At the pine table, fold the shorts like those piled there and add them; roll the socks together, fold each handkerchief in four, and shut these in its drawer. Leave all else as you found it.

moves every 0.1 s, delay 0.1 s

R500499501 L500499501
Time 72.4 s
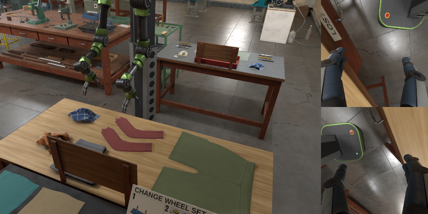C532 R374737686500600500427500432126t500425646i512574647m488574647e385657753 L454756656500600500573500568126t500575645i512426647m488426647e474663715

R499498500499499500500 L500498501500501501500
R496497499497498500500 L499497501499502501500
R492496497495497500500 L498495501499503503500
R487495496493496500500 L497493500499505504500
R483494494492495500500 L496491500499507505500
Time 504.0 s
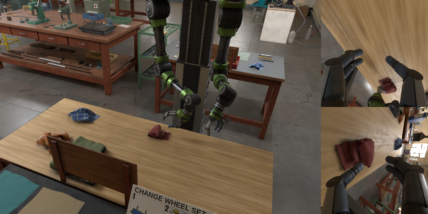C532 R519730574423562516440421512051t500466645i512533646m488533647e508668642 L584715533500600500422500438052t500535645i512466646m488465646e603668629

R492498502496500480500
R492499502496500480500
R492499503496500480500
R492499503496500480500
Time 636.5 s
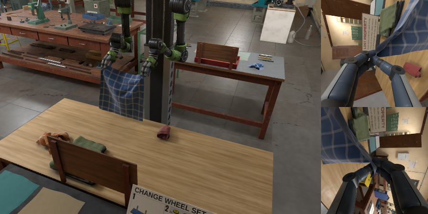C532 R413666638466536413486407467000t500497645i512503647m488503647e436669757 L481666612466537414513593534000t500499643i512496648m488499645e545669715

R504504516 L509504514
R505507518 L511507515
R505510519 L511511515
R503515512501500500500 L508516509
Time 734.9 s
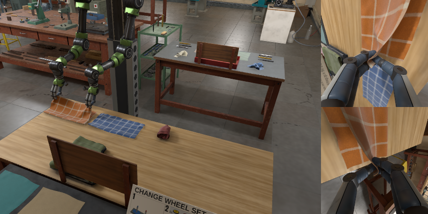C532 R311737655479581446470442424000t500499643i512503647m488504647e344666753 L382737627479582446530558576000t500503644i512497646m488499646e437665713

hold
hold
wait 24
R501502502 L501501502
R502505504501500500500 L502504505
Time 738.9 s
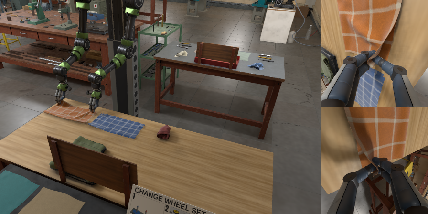C532 R314751661479582447470443423000t500499643i512503647m488504647e345667756 L385751635480583448530556577000t500503644i512497646m488499646e439666717

hold
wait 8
R500498500t500524484m500477486 L500499500t500474483m500522487
R499498498t500514491i500485491m500486491 L500498498t500484490i500512493m500513492
R499497497t500495499i500504497m500504497 L499497497t500503498i500496498m500494498
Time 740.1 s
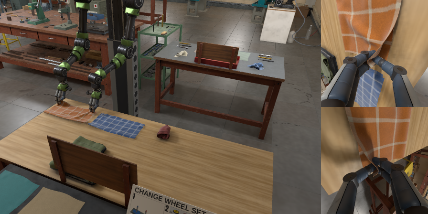C532 R314751661479582447470443423000t500499643i512503647m488504647e345667755 L385751635480583448530556577000t500503644i512496646m488499646e439666716

R499497497t500481502i500517499m500514499 L499497497t500517501i500484500m500482500
R500497498500500499500t500478503m500518500 L499497498t500520502i500482501m500480501
R499497498t500479503i500517501m500516501 L500497498t500519502i500484501m500481501
R499497498t500492501i500508501m500508501 L500497498t500508501i500493501m500492501
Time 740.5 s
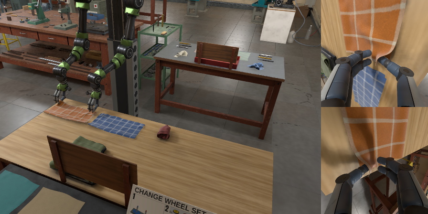C532 R314750660479582447470443423023t500479645i512519646m488519646e344666754 L384750634480583448530556577024t500521645i512480646m488481647e438665715

R499497498i500503500m500502500 L500497498t500501500i500498500m500498500
R500497499t500502500m500499500 Li500501500
Ri500499500 Li500501500
R500499502 L501499502
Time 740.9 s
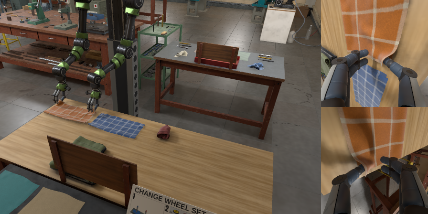C532 R313750659480582447470443423027t500478646i512522647m488521646e344666754 L384750633480583448530556577027t500523645i512479646m488478647e438665715

R501499504 L502499503
R501499508 L504499506
R501499511 L507499509
R501499514 L509498511
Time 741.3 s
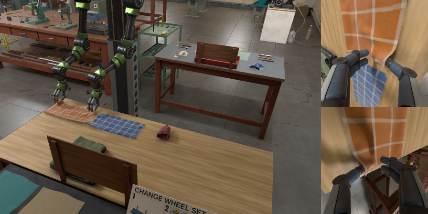C532 R313750661480582447470443423026t500478646i512521647m488521646e344667756 L385750634480583448530556577027t500523645i512479646m488478647e439666717

R501498516 L510498513
R501498518 L511498514
R501497519 L512497514
R501496519 L512496514
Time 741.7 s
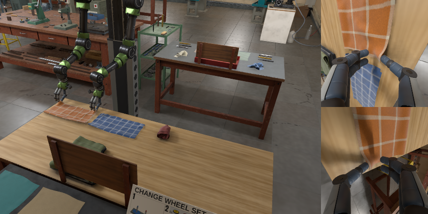C532 R314749667480582447470443423026t500478646i512521647m488521646e346668761 L389749639480583448530556577027t500523645i512479646m488478647e443667722

R500494518 L512494514
R500491516 L511491513
R500488513 L509488511
R501485510 L506485508
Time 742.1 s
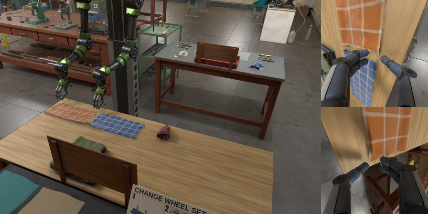C532 R314746673480582447470443423026t500478646i512521647m488521646e348669767 L393746643480583448530556577027t500523645i512479646m488478647e447669727

R501483507 L504483506
R501482505 L503481504
R501481504 L502481503
R501481503 L502481502
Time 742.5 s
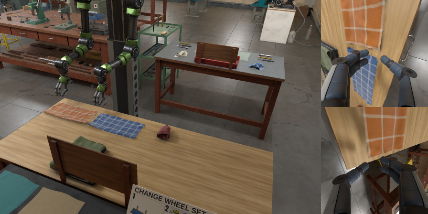C532 R314740674480582447470443423026t500478646i512521647m488521646e349669770 L394740644480583448530556577027t500523645i512479646m488478647e449669730

R501481503 L501481502
R501481502 L501481502
R500482501 L501482502
R500484501 L501484501
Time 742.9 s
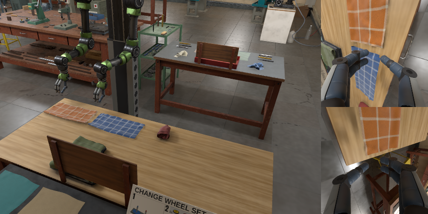C532 R314734675480582447470443423026t500478646i512521647m488521646e349669772 L394734645480583448530556577027t500523645i512479646m488478647e450669731

R500486501 L500487501
R501489501 L500489500
R501492501 L500492501
hold
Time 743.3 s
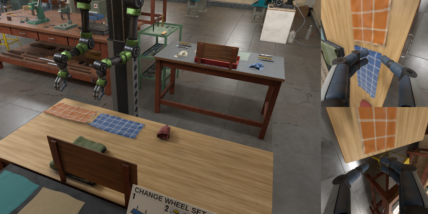C532 R314730675480582447470443423026t500478646i512521647m488521646e349669772 L394730645480583448530556577027t500523645i512479646m488478647e450669731

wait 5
L500500500
hold
hold
hold
B499500500
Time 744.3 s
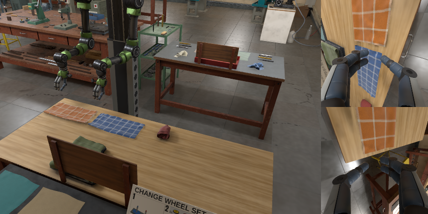C532 R314730675480582447470443423026t500478646i512521647m488521646e349669772 L394730645480583448530556577027t500523645i512479646m488478647e450669731

B492500500
R500499501 B479499500
B464498500
B453498500
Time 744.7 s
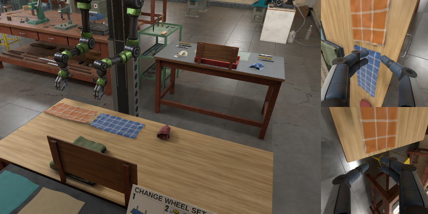C532 R316730679480583448470444423026t500478646i512521647m488521646e352669781 L395730649480583448530556577027t500523645i512479646m488478647e453669740

B445498500
B443498500
B446498500
R499501496501500500500 B453498500
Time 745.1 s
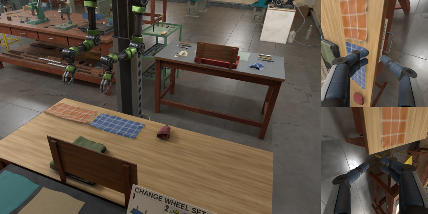C532 R324729705479582447470443424026t500478646i512521647m488521646e360669803 L404729674480582447530557577027t500523645i512479646m488478647e461669762

B463498500
B477499500
hold
hold
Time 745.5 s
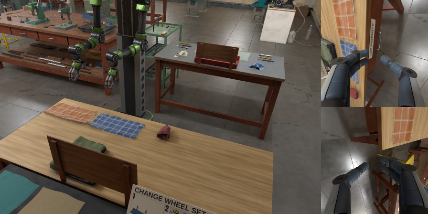C532 R328729718479582447470443423026t500478646i512521647m488521646e363669813 L409729687480582447530557577027t500523645i512479646m488478647e464669772

hold
hold
hold
hold
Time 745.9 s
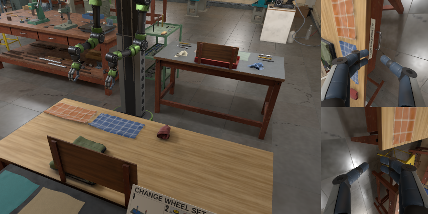C532 R328730715480583448470444423026t500478646i512521647m488521646e363669813 L408730685480583448530556577027t500523645i512479646m488478647e464669772

hold
hold
hold
hold
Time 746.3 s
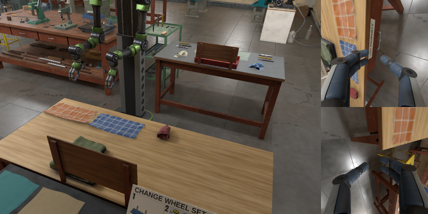C532 R328729717480583448470444423026t500478646i512521647m488521646e363669813 L408730686480583448530556577027t500523645i512479646m488478647e464669772

hold
hold
hold
R501501501 L501501501
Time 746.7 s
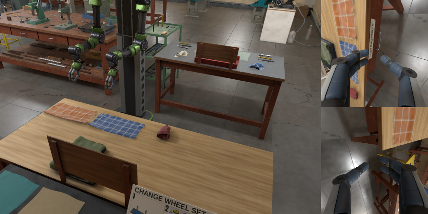C532 R328729716480583448470444423026t500478646i512521647m488521646e363669813 L408730686480583448530556577027t500523645i512479646m488478647e464669772

R500505500e500506499 L500506501e499506499
R500512500e500513499 L500512500e499513499
R500519500e500521499 L500519500e500521499
R500525501e500525500 L500524500e500525499
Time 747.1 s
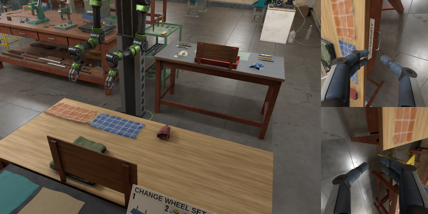C532 R328732716480583448470444423026t500478646i512521647m488521646e363673813 L408733686480583448530556577027t500523645i512479646m488478647e464673772

R501530501e500526499 L501530501e500526499
R501531501e500526499 L501531501e500526499
R501528501e500526499 L501529501e500526499
R500526501e500526499 L500526501e500526499
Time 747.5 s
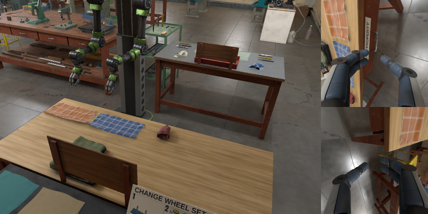C532 R328743716480583448470444423026t500478646i512521647m488521646e363682813 L408743686480583448530556577027t500523645i512479646m488478647e464682772

R500525501e500526499 L500525501e500526499
R500526501e500526499 L500525501e500526499
R500526501e500526499 L501526501e500526499
R501524501e500526499 L501525501e500526500
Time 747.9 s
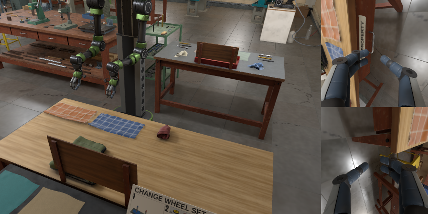C532 R328752716480583448470444423026t500478646i512521647m488521646e363691813 L408752686480583448530556577027t500523645i512479646m488478647e464691772

R501524501e500526499 L501524501e500526499
R501525501e500526499 L500525501e500526499
R500525501e500526499 L500525501e499526499
R500525501e500526499 L500525501e499526499
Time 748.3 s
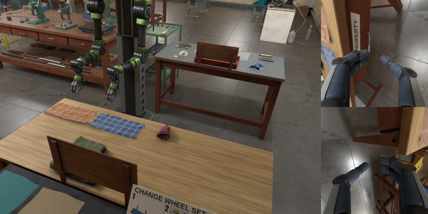C532 R328761716480583448470444423026t500478646i512521647m488521646e363700813 L408761686480583448530556577027t500523645i512479646m488478647e464700772

R500525501e500526499 L500525500e500526499
R501526501e500526499 L500526500e500526499
R501524500e500526499 L501524501e500526499
R501520500e500526499 L501519501e500526500
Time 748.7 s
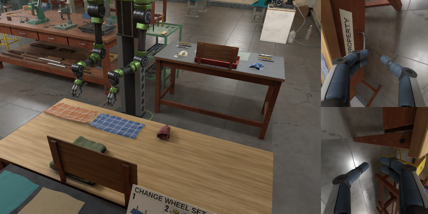C532 R328770716480583448470444423026t500478646i512521647m488521646e363709813 L408770686480583448530556577027t500523645i512479646m488478647e464709772

R500513500e500520499 L501513501e500520500
R500506501
hold
hold
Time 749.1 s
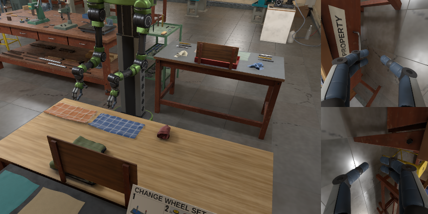C532 R328774716480583448470444423026t500478646i512521647m488521646e363714813 L408775686480583448530556577027t500523645i512479646m488478647e464714772

hold
L500502496497500501500t500504500i500496500m500497500
L499505491494500502500
L499509484490500504500t500503500m500497500
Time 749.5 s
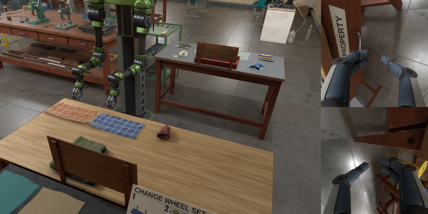C532 R328774716480583448470444423026t500478646i512521647m488521646e363714813 L408775685479581445530559575032t500525645i512476646m488477647e464714772

L499512479487500505500
L499514476485500506500
L499515475485500506500
L499515475484500506500
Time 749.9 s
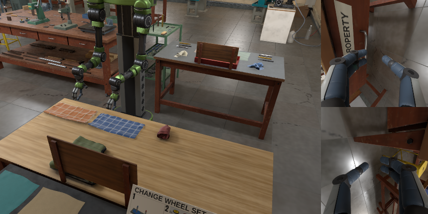C532 R328774716480583448470444423026t500478646i512521647m488521646e363714813 L407780676474570433525572565034t500526645i512475646m488475647e465714773

L499515475485500506500
L499512479487500505500
L499509483489500504500
L500505490
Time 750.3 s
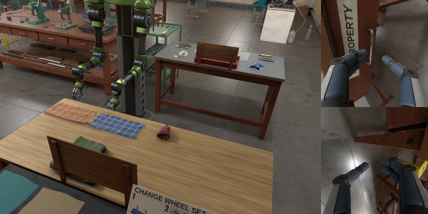C532 R328774716480583448470444423026t500478646i512521647m488521646e363714813 L406784668470557423520582553034t500526645i512475646m488475647e464714772

hold
hold
hold
R501496500499502499500 L499501498
R501491499499505497500 L498503495
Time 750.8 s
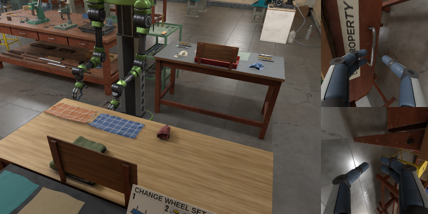C532 R328774716480583448470444423026t500478646i512521647m488521646e363714813 L406785667470554422520584551034t500526645i512475646m488475647e464714771

R501486498498508495500 L496505490
R501482498497510493500 L495508488
R502480497496511492500 L495509486
R502480497496512492500 L495509485
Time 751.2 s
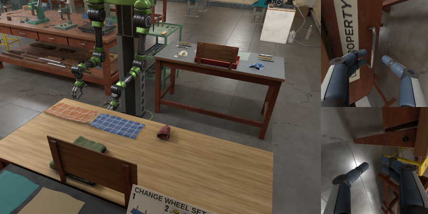C532 R328770715480583447459444428026t500478646i512521647m488521646e363714813 L405787663470554422519584550034t500526645i512475646m488475647e461713767

R503479497496512492500 L495509485
R503480497496512492500 L494508486
R502482498497510493500 L495507488
R501486498497508495500 L496505491
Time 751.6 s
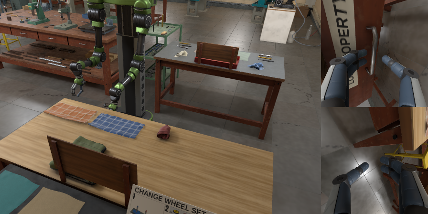C532 R329763714480582447444446438026t500478646i512521647m488521646e363714813 L403790658470554422519584550034t500526645i512475646m488475647e457712760

L498503494
R501496500
hold
hold
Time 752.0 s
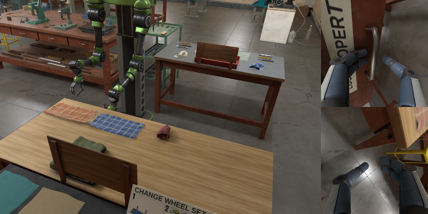C532 R329760713479582446439446442026t500478646i512521647m488521646e363714813 L402792656470554422520584551034t500526645i512475646m488475647e456711758

hold
R500497500500502499500t500492500i500508500m500508500 Lt500495500i500505500m500505500
R501493499499504497500t500485500i500514500m500514500
R501488497498507495500m500513500 Lt500495500m500505500
R502484495497510494500 Lt500495500i500505500m500505500
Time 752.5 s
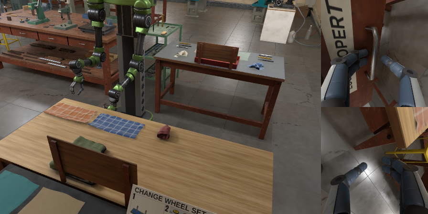C532 R330759713480582446436447444044t500468646i512530647m488530647e363714812 L402792656470554422520584551026t500522645i512479646m488479647e456711758

R502481494496512492500t500497500i500504500 Lt500495500i500505500m500505500
R502478493496513491500 Lt500495500i500505500m500505500
R502477493495514491500m500501500 Lt500495500i500505500m500505500
R502477493495514491500 Lt500495500i500505500m500505500
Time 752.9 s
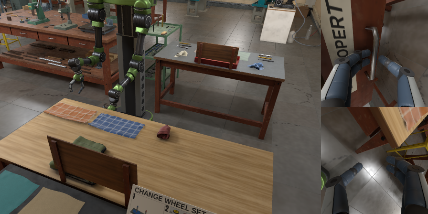C532 R330752711479581445424452456054t500463646i512535647m488535647e362714811 L402792656470554422520584551015t500517645i512484646m488484647e456711758

R502477493495514491500 Lt500495500i500505500m500505500
R502478493496514491500 Lt500495500i500505500m500506500
R502477493496514491500 Lt500495500i500505500m500506500
R502478493496514491500 Lt500495500i500505500m500506500
